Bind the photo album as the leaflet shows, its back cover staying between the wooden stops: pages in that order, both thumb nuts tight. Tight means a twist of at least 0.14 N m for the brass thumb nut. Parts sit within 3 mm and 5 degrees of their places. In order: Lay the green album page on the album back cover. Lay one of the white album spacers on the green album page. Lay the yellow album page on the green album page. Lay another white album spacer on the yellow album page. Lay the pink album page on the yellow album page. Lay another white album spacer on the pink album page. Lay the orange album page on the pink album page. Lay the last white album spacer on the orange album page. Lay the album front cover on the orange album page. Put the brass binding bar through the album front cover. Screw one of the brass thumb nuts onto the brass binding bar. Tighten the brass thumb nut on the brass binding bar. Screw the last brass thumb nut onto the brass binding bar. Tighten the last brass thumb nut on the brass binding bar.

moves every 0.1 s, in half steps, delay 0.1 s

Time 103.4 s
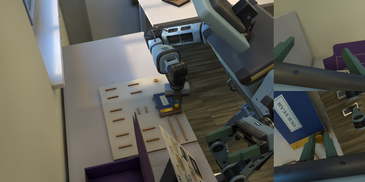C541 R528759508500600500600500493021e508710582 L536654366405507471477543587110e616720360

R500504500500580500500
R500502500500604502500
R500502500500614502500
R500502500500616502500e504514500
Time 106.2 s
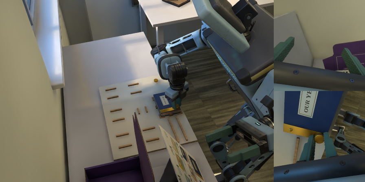C541 R528760508500600500574500567029e514729580 L536654366405507471477543587110e616720360

R500500500500422500500e462404515
R500500500500396500500e466404511
R498498500500384498500
R500498500500382498500
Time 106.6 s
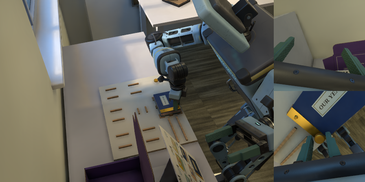C541 R528760508500600500515500599029e508713582 L536654366405507471477543587110e616720360

R500500500500380498500e494478504
R500500500500380498500
R498500500500382498500
R500500500500382498500
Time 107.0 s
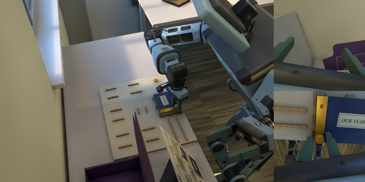C541 R528760508500600500433500574029e507709582 L536654366405507471477543587110e616720360

R500500500500382500500e496482500
R500498500498382500500
R500500500500382498500
R500500500500382498500e496482500
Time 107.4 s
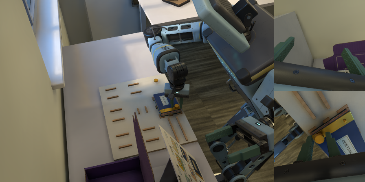C541 R528760508500600500400500496029e507705582 L536654366405507471477543587110e616720360

R500500500500382500500
R500498500500382500500
R500500500500382498500
R498500500500382498500e498482498
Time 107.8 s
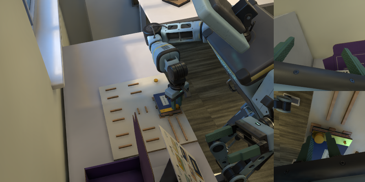C541 R529760508500600500439500421029e506702582 L536654366405507471477543587110e616720360

R498500500500380500500
R500500500500382500500
R500500500500382500500
R500500500502380500500e498484494
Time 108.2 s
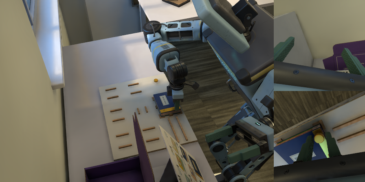C541 R528760508500600500523500403029e506699582 L536654366405507471477543587110e616720360

R500500500502382500500
R500500500500382498500
R500500500500382498500e498484500
R500500500500386500500
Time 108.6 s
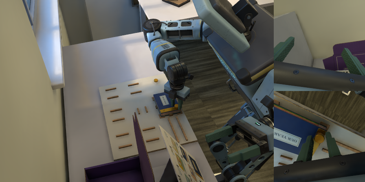C541 R528760508500600500589500455029e505696581 L536654366405507471477543587110e616720360

R500500500502408500500
R500500500502434500500
R500500500500464500500
hold
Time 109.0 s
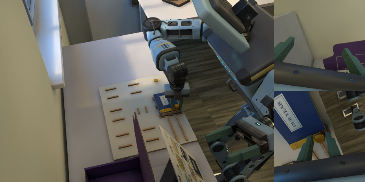C541 R528760508500600500600500505029e505694581 L536654366405507471477543587110e616720360

hold
hold
R500500500500524500471
R502500500500550500500
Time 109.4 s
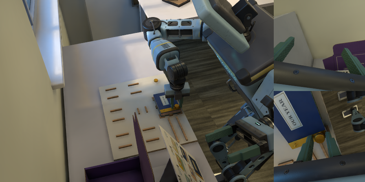C541 R528760508500600500600500500024e505695581 L536654366405507471477543587110e616720360

R502500500500582500500e500504500
R500500500500604500500
R500500500500614500500
R500500500500618502500
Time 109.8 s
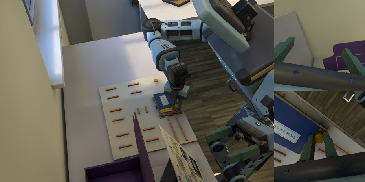C541 R528760508500600500576500434021e505697581 L536654366405507471477543587110e616720360

R500500500500618502500e500508504
R502500500500618502500
R502500500500618500500
R502500500498618500500
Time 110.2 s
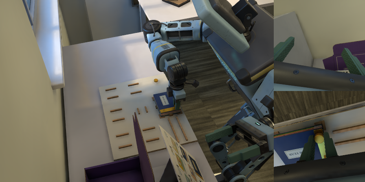C541 R529760508500600500499500400021e506700581 L536654366405507471477543587110e616720360

R500500500498620502500e502510506
R500500500500618502500
R500500500500618500500
R500500500500618500500
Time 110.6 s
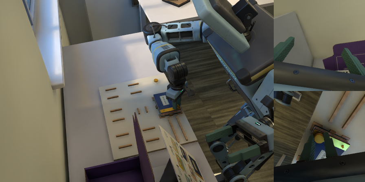C541 R529760508500600500422500437021e506703582 L536654366405507471477543587110e616720360

R500500500500618502500e502512502
R500500500500618502500
R500500500500618502500
R500500500500618502500
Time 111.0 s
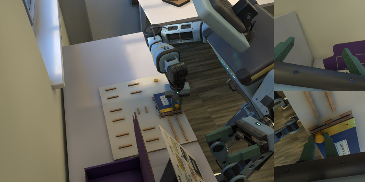C541 R529760508500600500402500519021e507706582 L536654366405507471477543587110e616720361

R500500500500618502500e502512502
R500500500500618502500
R500500500500620502500
R500500500500620502500
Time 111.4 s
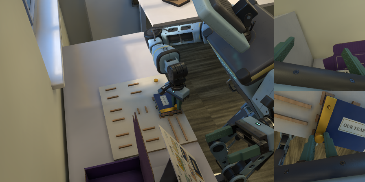C541 R529760508500600500452500587021e508710582 L536654366405507471477543587110e616720361

R500500500500618502500e502512500
R500500500500616500500
R500500500500618500500
R500500500500614500500
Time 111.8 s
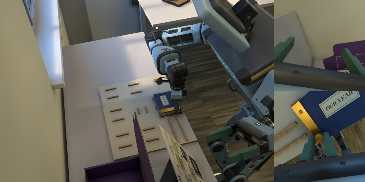C541 R529760508500600500536500593021e509713582 L536654366405507471477543587110e616720360

R500500500500592502500
R500500502500562500510
R500500500500512500508
R500500500500464500500e496486500
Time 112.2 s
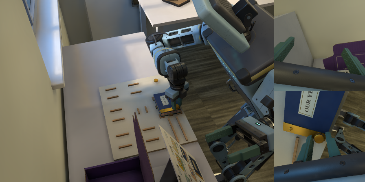C541 R529760508500600500573500569031e510716582 L536654366405507471477543587110e616720360

R500498500500422500500
R500500500500394500500
R500500500500382500500
R500500500500382498500
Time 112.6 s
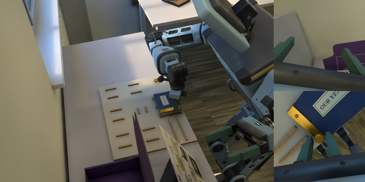C541 R529760508500600500511500599029e508713582 L536654366405507471477543587110e616720360

R500500500500382498500e494476500
R500500500500382500500
R500498500500382500500
R500500500500380500500
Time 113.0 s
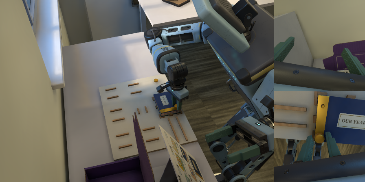C541 R529760508500600500431500572029e507708582 L536654366405507471477543587110e616720360

R500500500500380498500
R500500500500382498500e496480500
R498500500500382500500
R498500500500382500500
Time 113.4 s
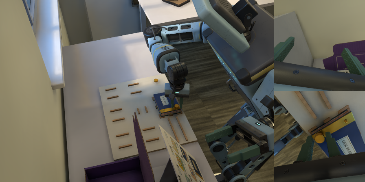C541 R528760508500600500400500493029e506705582 L536654366405507471477543587110e616720360

R500500500500382498500
R500498500500382498500e498482498
R500500500500380500500
R500500500500382500500
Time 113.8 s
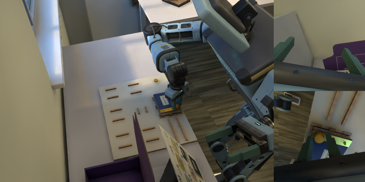C541 R528760508500600500442500418029e506702582 L536654366405507471477543587110e616720360

R500500500500382498500e498484498
R500500500502382498500
R500500500500380500500
R500500500500380500500
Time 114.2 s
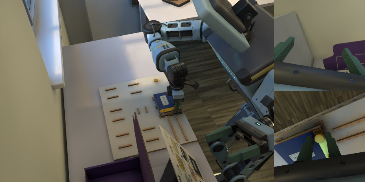C541 R529760508500600500526500403029e506699581 L536654366405507471477543587110e616720360

R500500500500382500500e498482498
R500500500500382500500
R500500500502380498500
R500500500502386498500
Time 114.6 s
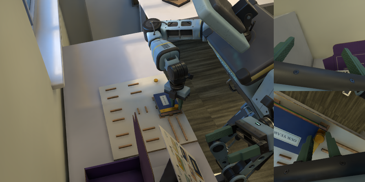C541 R529760508500600500591500459029e505696581 L536654366405507471477543587110e616720360

R500498500500408500500
R500500500500434500500e498486500
R500500500500464500500
hold
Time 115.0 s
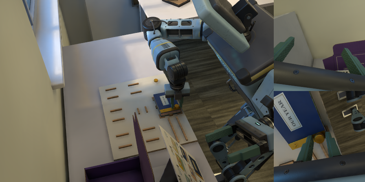C541 R529760508500600500600500508029e505694581 L536654366405507471477543587110e616720360

hold
hold
R500500500500524500471
R500502500500550500500
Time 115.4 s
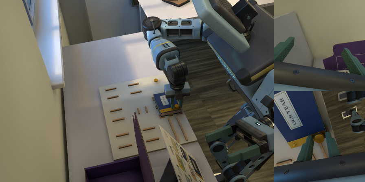C541 R529760508500600500600500502026e505694581 L536654366405507471477543587110e616720360

R500502500500580500500
R500502500500606500500
R500502500500618502500
R500502500500618502500e500510504
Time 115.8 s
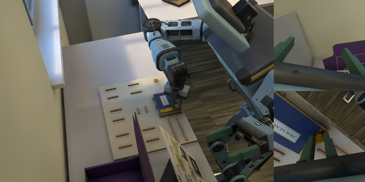C541 R529760508500600500577500436021e505697581 L536654366405507471477543587110e616720360

R500502500500618500500
R500502500500618500500
R500502500500618502500
R500502500500618502500e502512500
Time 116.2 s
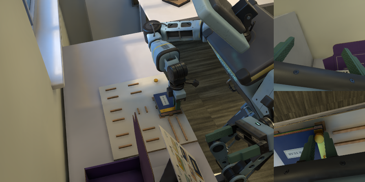C541 R529760508500600500501500400021e506700581 L536654366405507471477543587110e616720360

R500502500498620502500
R500502500498620500500
R500500500498618500500e502510504
R500500500500618502500
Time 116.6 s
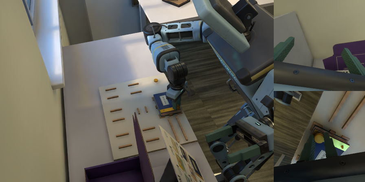C541 R529760508500600500423500436021e506702582 L536654366405507471477543587110e616720360

R500500500500618502500
R500500500500620502500
R500500500500620500500
R500500500500618502500e502512502
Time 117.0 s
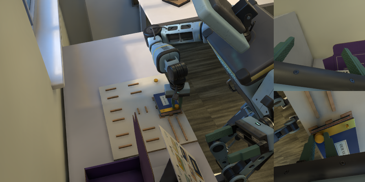C541 R529760508500600500402500518021e507706582 L536654366405507471477543587110e616720360

R500500500500618502500
R500500500500620502500
R500500500500620502500
R500500500500618502500e504516498
